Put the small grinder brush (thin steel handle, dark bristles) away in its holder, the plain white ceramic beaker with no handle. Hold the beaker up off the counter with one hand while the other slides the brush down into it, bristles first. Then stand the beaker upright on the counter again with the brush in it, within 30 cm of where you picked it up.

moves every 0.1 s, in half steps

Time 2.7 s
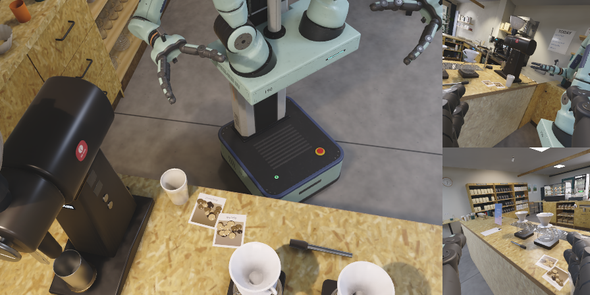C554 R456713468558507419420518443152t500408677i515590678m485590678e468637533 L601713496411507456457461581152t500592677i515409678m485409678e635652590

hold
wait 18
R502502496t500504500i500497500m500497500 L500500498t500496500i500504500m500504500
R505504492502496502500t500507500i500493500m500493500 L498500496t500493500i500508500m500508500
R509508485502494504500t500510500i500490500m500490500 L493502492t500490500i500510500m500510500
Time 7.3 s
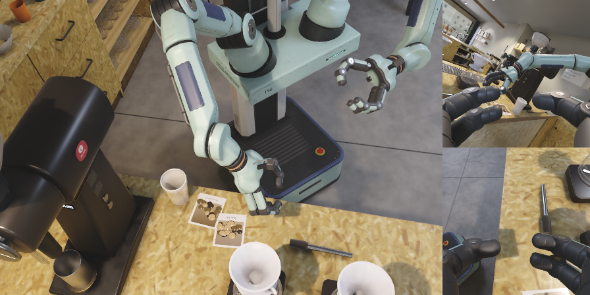C554 R511761392551585490473505404043t500466659i515532660m485532660e451666480 L560727452419490442457442569044t500535660i515468660m485468660e634667550

R558532440496500532500 L456512473503498510500
R556534442496500532500t500499500 L462512474503498508500
R556534442496500530500 L466512476503498508500
R554532444496498530500 L469510480503500508500
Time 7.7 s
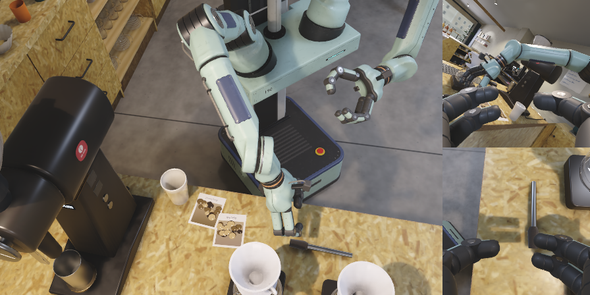C554 R522768379532594489474497404046t500465659i515533660m485533660e467673467 L552729446421486441460438568046t500535659i515466660m485466660e632672542

R549530449496498528500 L473508482502500506500
R543526457496500524500 L477506483500498506500
R536522464495500520500 L479506487500498504500
R526518470497500516500 L483504491500500504500
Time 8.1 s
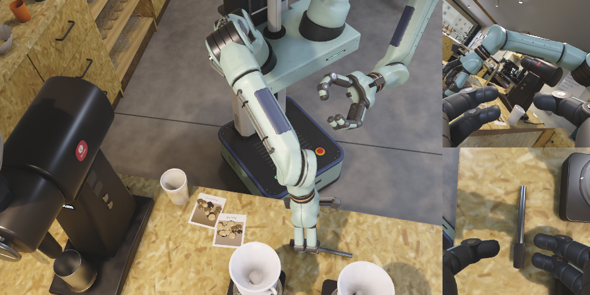C554 R531773370516598487476491403046t500465659i515533660m485533660e484681459 L547730443422483440463436567046t500535659i515466660m485466660e630675537

R521514477499500514500 L488504493
R513508485499500510500 L492502495502500502500
R509506491 L496500496
hold
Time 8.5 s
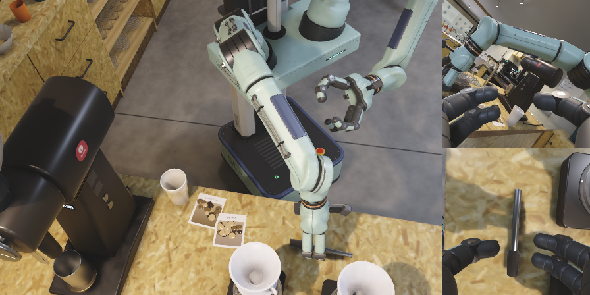C554 R534775367510599486476489403046t500465659i515533660m485533660e492686456 L546731442422483440464435567046t500535659i515466660m485466660e629676535

R500500498
hold
hold
R500508500i500498500m500498500
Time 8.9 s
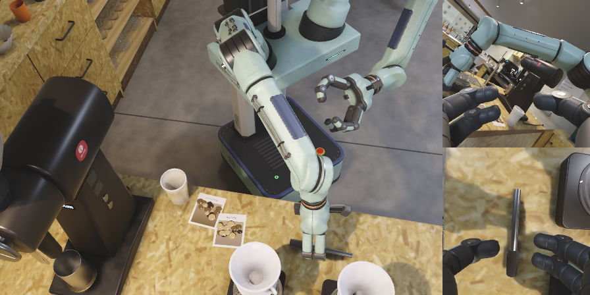C554 R534775367510598486476489403046t500465659i515533660m485533660e492686456 L545731442422483440464435567046t500535659i515466660m485466660e629676535

R502518498t500503500i500495500m500495500
R502532496500502502500
R502540496t500504500i500495500m500495500
R502540496498502500500i500500501m500500501
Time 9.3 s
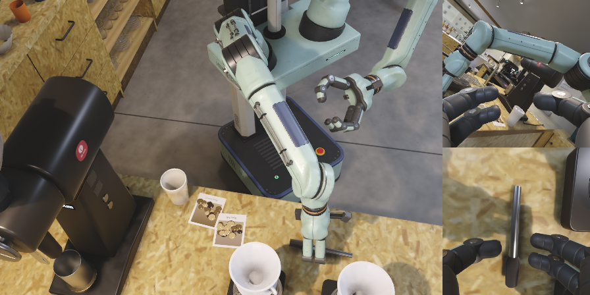C554 R534782366509599486475489404037t500469659i515528660m485528660e493689455 L546731442422483440463435567046t500535659i515466660m485466660e629676535

R500536498498502500500t500503498i500498499m500498499
R500524498t500501500i500499500m500499500
R500514500t500503500i500498500m500498500
R500506500500500500500t500503499i500497499m500497499
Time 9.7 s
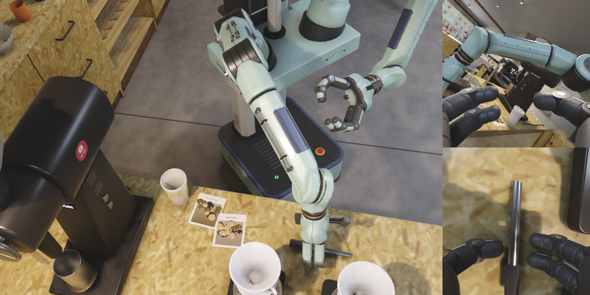C554 R534787366509599485475488404034t500471658i515527660m485527660e493691454 L545731442422483440463435567046t500535659i515466660m485466660e629676535

Rt500501500i500499500m500499500
Rt500501500i500499500m500499500
Rt500504499i500497499m500497499
Rt500500501i500500501m500500501
R500502500t500499501
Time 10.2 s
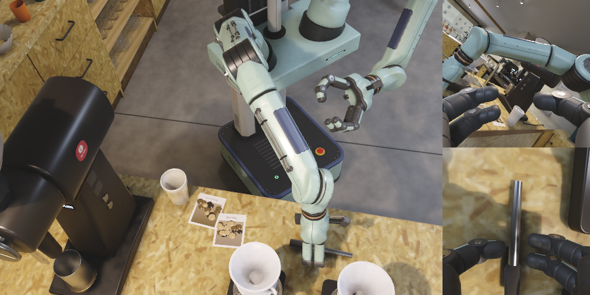C554 R534787366509599485475488404028t500474657i515524659m485524659e493691453 L545731442422483440463435567046t500535659i515466660m485466660e629676535

R500508500i500502501m500502501
R500512500i500501500m500501500
R500512502
R500510502
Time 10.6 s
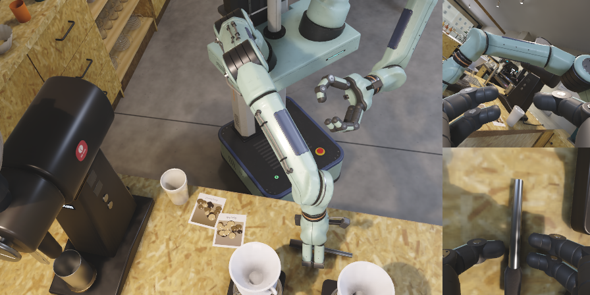C554 R534789366509599486475488404031t500473658i515526660m485526660e493692453 L545731442422483440463435567046t500535659i515466660m485466660e629676535

R500498500
hold
hold
hold
hold
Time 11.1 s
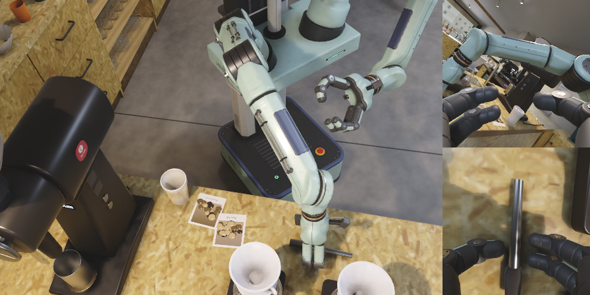C554 R534788366509599486475488404031t500473659i515526660m485526660e493692453 L545731442422483440463435567046t500535659i515466660m485466660e629676535

hold
R500500500t500503500i500497500m500497500
Rt500505500i500495500m500495500
Rt500505500i500495500m500495500
Rt500504500i500495500m500495500
Ri500495500m500495500
